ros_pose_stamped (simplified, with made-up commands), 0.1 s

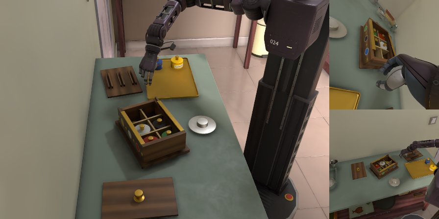R 448 -403 129, 6 -10 -99, 89 45 1, 23, tips 13 22 105, 20 57 106, 5 57 106, -8 34 55, -18 33 50. Base. Camera 1314 406 914, -60 -50 -62, -65 76 1
pose: {position: {x: 0.4483, y: -0.4033, z: 0.1289}, orientation: {x: 0.525, y: 0.849, z: -0.025, w: 0.052}}
gripper: {position: 0.0226}
thumb: {thumb_x: 0.0125, thumb_y: 0.0219, thumb_z: 0.1049}
index: {index_x: 0.0200, index_y: 0.0569, index_z: 0.1055}
middle: {middle_x: 0.0050, middle_y: 0.0573, middle_z: 0.1058}
ring: {ring_x: -0.0081, ring_y: 0.0341, ring_z: 0.0552}
little: {little_x: -0.0180, little_y: 0.0327, little_z: 0.0501}
base: {forward: 0.0000, left: 0.0000, turn_left: 0.000}

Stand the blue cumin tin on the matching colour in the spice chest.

pose: {position: {x: 0.4008, y: -0.4379, z: 0.1284}, orientation: {x: 0.529, y: 0.847, z: -0.021, w: 0.039}}
thumb: {thumb_x: 0.0127, thumb_y: 0.0222, thumb_z: 0.1049}
index: {index_x: 0.0200, index_y: 0.0568, index_z: 0.1055}
middle: {middle_x: 0.0050, middle_y: 0.0574, middle_z: 0.1057}
ring: {ring_x: -0.0082, ring_y: 0.0341, ring_z: 0.0553}
little: {little_x: -0.0178, little_y: 0.0327, little_z: 0.0501}
